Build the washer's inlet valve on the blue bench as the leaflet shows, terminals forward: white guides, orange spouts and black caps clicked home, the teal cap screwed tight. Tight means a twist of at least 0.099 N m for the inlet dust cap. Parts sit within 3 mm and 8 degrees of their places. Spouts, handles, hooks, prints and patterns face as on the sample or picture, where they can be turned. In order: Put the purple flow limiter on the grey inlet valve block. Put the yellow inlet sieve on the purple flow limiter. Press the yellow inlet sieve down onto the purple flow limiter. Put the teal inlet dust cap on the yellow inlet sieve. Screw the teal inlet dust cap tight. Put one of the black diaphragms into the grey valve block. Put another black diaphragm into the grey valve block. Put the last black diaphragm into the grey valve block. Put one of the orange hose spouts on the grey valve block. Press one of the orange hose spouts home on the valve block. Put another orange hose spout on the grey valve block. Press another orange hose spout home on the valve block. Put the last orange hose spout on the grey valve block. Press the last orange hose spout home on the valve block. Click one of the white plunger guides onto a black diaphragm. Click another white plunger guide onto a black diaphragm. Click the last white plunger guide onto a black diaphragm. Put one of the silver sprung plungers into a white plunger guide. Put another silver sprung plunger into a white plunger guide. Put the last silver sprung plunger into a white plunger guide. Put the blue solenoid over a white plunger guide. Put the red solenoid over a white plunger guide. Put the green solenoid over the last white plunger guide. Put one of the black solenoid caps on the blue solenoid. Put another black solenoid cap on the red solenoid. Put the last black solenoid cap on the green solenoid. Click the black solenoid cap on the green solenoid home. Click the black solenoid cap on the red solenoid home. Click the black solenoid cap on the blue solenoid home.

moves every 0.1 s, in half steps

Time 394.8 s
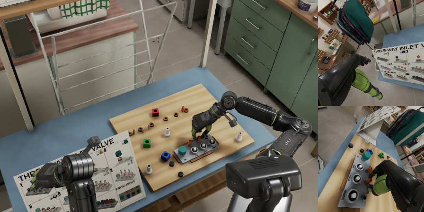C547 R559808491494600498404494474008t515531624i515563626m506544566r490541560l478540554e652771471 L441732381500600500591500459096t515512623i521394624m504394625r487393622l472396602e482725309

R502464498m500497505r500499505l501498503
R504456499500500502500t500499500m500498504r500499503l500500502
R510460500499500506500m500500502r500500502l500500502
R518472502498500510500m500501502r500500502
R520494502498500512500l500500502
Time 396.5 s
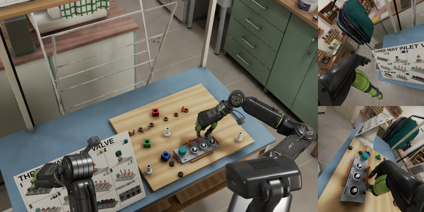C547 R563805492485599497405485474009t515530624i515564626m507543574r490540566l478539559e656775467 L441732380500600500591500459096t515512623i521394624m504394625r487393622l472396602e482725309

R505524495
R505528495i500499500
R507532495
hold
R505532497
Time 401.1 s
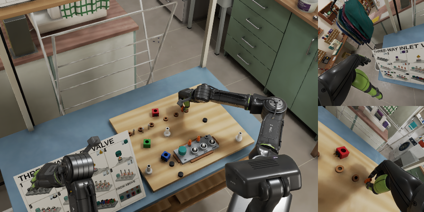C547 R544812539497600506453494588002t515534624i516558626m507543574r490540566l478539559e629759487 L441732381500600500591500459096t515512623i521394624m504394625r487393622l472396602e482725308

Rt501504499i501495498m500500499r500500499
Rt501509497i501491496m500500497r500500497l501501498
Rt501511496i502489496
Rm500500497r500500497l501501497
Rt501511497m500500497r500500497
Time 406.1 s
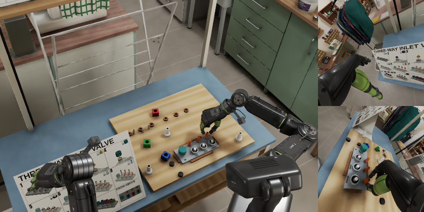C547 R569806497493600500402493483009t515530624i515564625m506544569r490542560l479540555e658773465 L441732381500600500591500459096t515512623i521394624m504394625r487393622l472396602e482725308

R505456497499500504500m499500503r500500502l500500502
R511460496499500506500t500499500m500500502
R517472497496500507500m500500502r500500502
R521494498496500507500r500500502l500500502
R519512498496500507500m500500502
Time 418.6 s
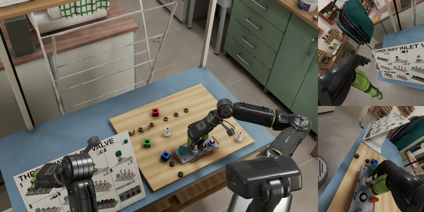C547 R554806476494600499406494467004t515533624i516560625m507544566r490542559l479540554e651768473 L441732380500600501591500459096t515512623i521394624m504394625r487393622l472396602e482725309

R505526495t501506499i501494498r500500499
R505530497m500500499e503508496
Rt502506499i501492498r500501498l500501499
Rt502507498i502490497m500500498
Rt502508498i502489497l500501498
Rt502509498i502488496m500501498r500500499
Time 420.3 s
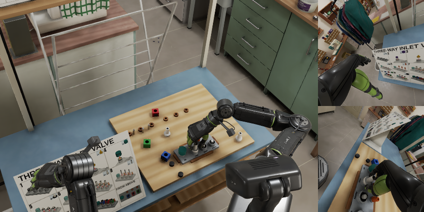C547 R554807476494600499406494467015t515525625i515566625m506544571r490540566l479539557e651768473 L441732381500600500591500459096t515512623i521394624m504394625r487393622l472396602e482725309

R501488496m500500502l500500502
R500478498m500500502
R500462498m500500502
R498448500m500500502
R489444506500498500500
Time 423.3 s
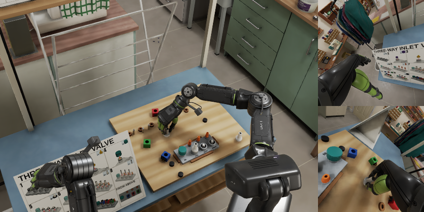C547 R524812501496600497413495450005t515533624i515562625m506544574r490540566l478539559e615756491 L441732381500600500591500459096t515512623i521394624m504394625r487393622l472396602e482725308

Ri500496500
Rt500500499i500499500
Rt500504498i501495498m500500499r500501499l501500499
Rt501509497i502491496m500500497r500500497l501500497
Rt501511497i502490496
Ri501491497m500500497r500500497
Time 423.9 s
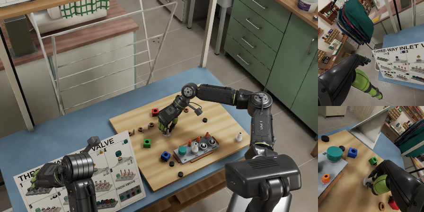C547 R524812501496600497413495450003t515534623i516559624m506544572r491540564l479539557e615756491 L440732381500600500591500459096t515512623i521394624m504394625r487393622l472396602e482725308

Rm500500497r500500497l500500498
Rm500500497l500500498
Rm500500497r499500497l500501498
R500488498m500500497r499500497l500501498
R500476498
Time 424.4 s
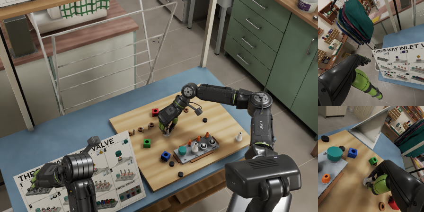C547 R524811501496600497413495450003t515534623i516559625m507544568r490540560l479540554e615756491 L441732381500600500591500459096t515512623i521394624m504394625r487393622l472396602e482725308

R500460498m500500497r500501498l500501498
R501446496
R505434497m500500497r500501498l500501498
R509430494500502500500
R526440485500508500500
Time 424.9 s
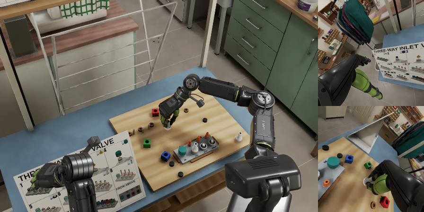C547 R525797501495600497413495451003t515534623i516560625m507544564r490541557l478542551e616755490 L440732381500600500591500459096t515512623i521394624m504394625r487393622l472396602e482725308

R546458477500516500500m500501499r500502499
R568480465500524498500
R587496455500530498500
R596506448500532500500e605552448
R598512449498532500500
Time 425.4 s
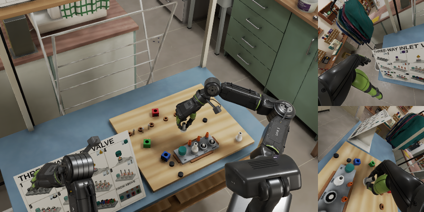C547 R544793492495600499404495472003t515534623i516560625m507545563r490543556l478542551e639762482 L441732381500600500591500459096t515512623i521394624m504394625r487393622l472396602e482725308

R592516451498530498500
R582520458498528498500
R562522468498522498500e559534441
R539524477498514498500
R519522488
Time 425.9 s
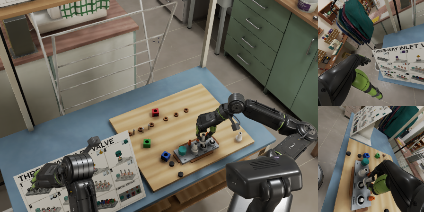C547 R563799482496600498400496494003t515534623i516560625m507545563r490543556l478542551e657773466 L441732380500600500591500459096t515512623i521394624m504394625r487393622l472396602e482725309

R507516493
R502506498500500500500
R500500498
hold
hold
R500500498
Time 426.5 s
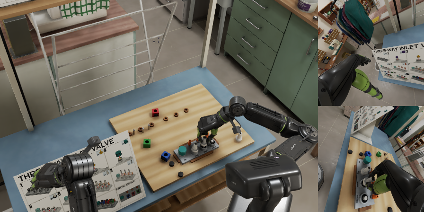C547 R564802482496600498400496495003t515534623i516560625m507545563r490543556l478542551e659773464 L441732381500600500591500459096t515512623i521394624m504394625r487393622l472396602e482725309

R500502498502500500500
R502504498
R503506496502500500500
R503508496
R503508496
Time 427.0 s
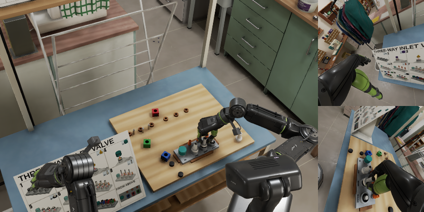C547 R564803482496600499400496495003t515534623i516560625m507545563r490543556l478542551e659773463 L441732381500600500591500459096t515512623i521394624m504394625r487393622l472396602e482725309

R501508496
R500506498502500500500
R500502498
hold
hold
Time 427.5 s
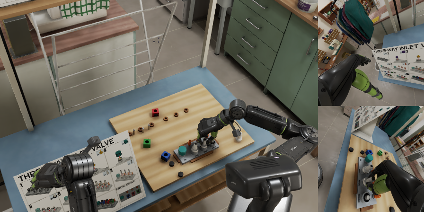C547 R564806482496600500400496495003t515534623i516560625m507545563r490543556l478542551e660773463 L441732381500600500591500459096t515512623i521394624m504394625r487393622l472396602e482725309

R500502498
R503508496
R503516496
R503522495e506506493
R505526495e504510493
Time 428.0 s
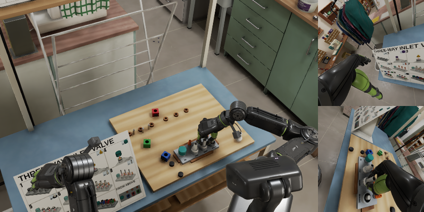C547 R564807481495600501400495495003t515534623i516560625m507545563r490543556l478542551e660774462 L441732380500600501591500459096t515512623i521394624m504394625r487393622l472396602e482725309

R505530495t501505499i501495499m500500501
R503532496m500499502r500500502l501499501
hold
Ri501493498m500499503r500499503l501499502
hold
R502530498
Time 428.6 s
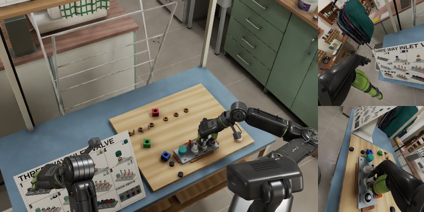C547 R564807481494600502400494495003t513535623i515561625m507544566r490542559l479540553e661775462 L441732380500600501591501459096t515512623i521394624m504394625r487393622l472396602e482725309

R502522498
R502516498l500500501
R500508498t502501500i501496499m500500502r500500502l500500502
R500502498t502497501i500501500m499500505r500499505l500500503
R500500498t502493501i500504500m499500504r500500504l500499503
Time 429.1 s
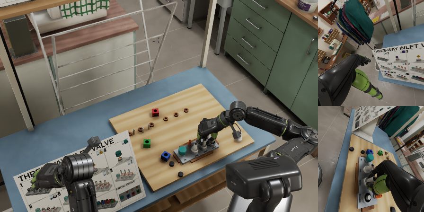C547 R564807481495600501400495495004t514534623i516561625m507543568r490541561l479540555e660774462 L441732380500600500591500459096t515512623i521394624m504394625r487393622l472396602e482725309

Rt501493501i499505500r500501503l500500503
Rt501493501i499505501m500500502r500500502l500500502
Ri499504501m500500502r500499502l500500502
Rt500499500m500500502
Rt500501500m500500502
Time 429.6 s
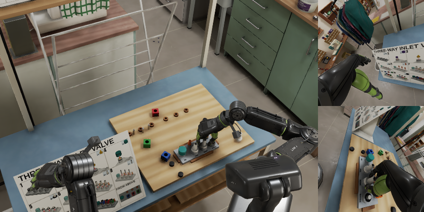C547 R564807481496600500400496495014t515527624i515567626m506543572r490540566l478540559e660774462 L441732381500600500591500459096t515512623i521394624m504394625r487393622l472396602e482725309

R500490498i500499500m500500503
R500478498l501499501
R498462498
R502448498
R514442503e493504507
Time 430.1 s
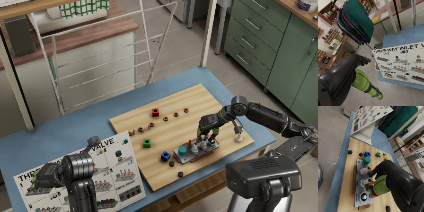C547 R565798481496600500400496495013t515527624i515567626m506543575r490540566l479539560e659773464 L441732381500600500591500459096t515512623i521394624m504394625r487393622l472396602e482725309

R529446510500496500500t500499500i500501500m500500499
R551462519500494500500
R572480527500492500500
R591492533500492500500e525524458
R601500535500490500500e521526459
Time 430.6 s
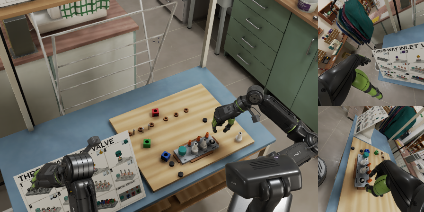C547 R583792489495600500401495489014t515527624i515567626m506543574r490540566l479539560e663777458 L441732381500600500591500459096t515512623i521394624m504394625r487393622l472396602e482725309

R605504538500490500500e518520463
R599508537498490500500e514510472
R582516529500490500500e511508478
R563526521500492498500e508508481
R540532514
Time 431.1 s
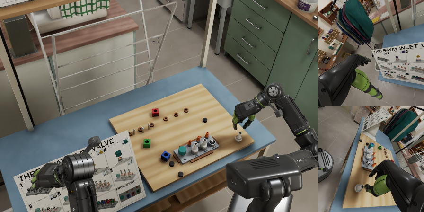C547 R605797497494600499402494481014t515526624i515567626m506543574r490540566l479539560e667781450 L441732380500600500591500459096t515512623i521394624m504394625r487393622l472396602e482725309

R519534506
R506528501
R500518500
hold
R498500498
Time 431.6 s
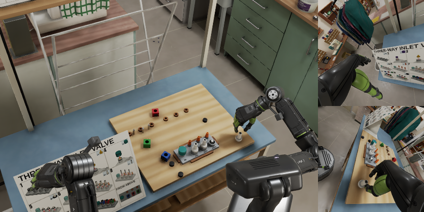C547 R606802498495600499402495481014t515526624i515567626m506543574r490540566l479539560e667783447 L441732380500600500591500459096t515512623i521394624m504394625r487393622l472396602e482725308

hold
hold
R501504496
R501510496
R498520498
R498528498
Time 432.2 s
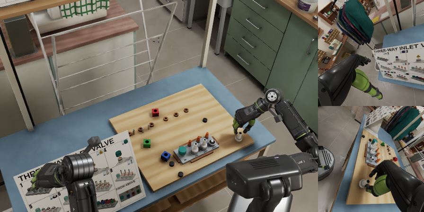C547 R606806497495600499402495481014t515526624i515567626m506543574r490540566l479539560e667783447 L441732380500600500591500459096t515512623i521394624m504394625r487393622l472396602e482725309

R500532498
R500530498t500505500i500494500
R498522498e497514495
R498514498t500505500i501493500
Rt500505500i501493500
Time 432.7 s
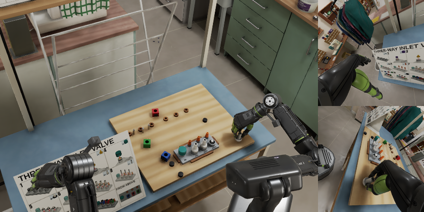C547 R606813497495600499402495481006t515531624i516561626m506543574r490540566l479539560e667786445 L441732380500600500591500459096t515512623i521394624m504394625r487393622l472396602e482725309

Rt500504500i501493500
Rt500501500i500497499
Rt500505498i501494497l500500499
Rt501510497i502490496m500500497r500500497l500500498
Rt501513496i502489496l501500497
